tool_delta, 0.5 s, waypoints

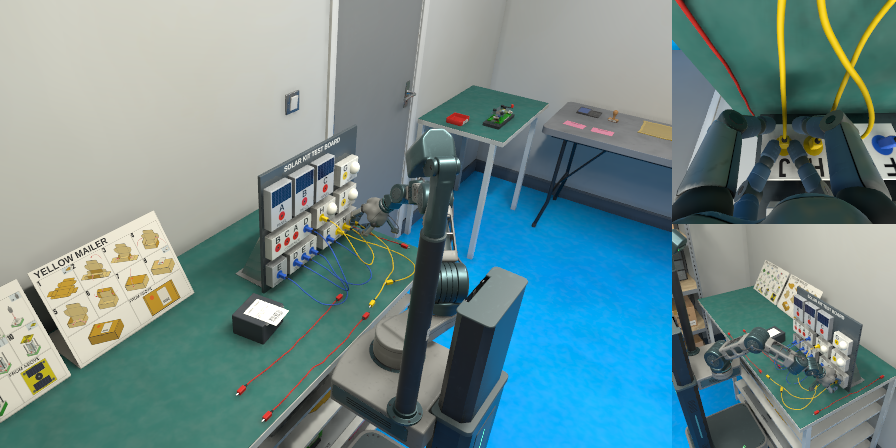R 132 1142 1816, -55 74 39, -84 -48 -27, 29, tips 0 -29 157, 28 0 158, 0 19 159, -18 0 159. Base. Camera 1214, 2 53 85, 100 -4 0

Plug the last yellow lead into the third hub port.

R499504506500499500485t500499500i500500500m500484493r515500493 B500500500
